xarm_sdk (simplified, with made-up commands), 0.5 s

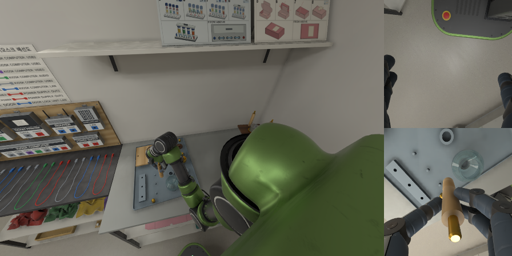R 481 -221 1001, 1 0 -100, -88 -47 -1, 11, tips 0 -13 145, 12 16 146, -12 14 146. L 74 221 742, 12 0 -99, -99 0 -12, 126, tips 0 75 145, 12 -74 147, -12 -74 147. Base. Head -47 41. Camera 89 -61 1616, 52 -55 -65, -73 -68 0
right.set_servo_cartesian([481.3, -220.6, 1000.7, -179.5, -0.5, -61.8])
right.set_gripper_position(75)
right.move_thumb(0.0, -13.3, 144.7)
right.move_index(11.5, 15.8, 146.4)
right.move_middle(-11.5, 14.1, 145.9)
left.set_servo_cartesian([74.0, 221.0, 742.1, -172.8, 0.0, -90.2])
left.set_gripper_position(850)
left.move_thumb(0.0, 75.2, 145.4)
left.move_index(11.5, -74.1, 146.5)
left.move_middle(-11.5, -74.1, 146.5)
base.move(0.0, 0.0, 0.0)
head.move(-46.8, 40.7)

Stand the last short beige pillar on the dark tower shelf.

right.set_servo_cartesian([462.6, -350.7, 1033.9, -175.2, -3.9, -73.8])
right.set_gripper_position(0)
right.move_thumb(0.0, -0.3, 139.6)
right.move_index(11.5, 3.2, 141.7)
right.move_middle(-11.5, 4.6, 142.2)
left.set_servo_cartesian([73.8, 220.7, 742.2, -172.8, 0.0, -90.2])
base.move(-0.1, 0.2, 0.0)
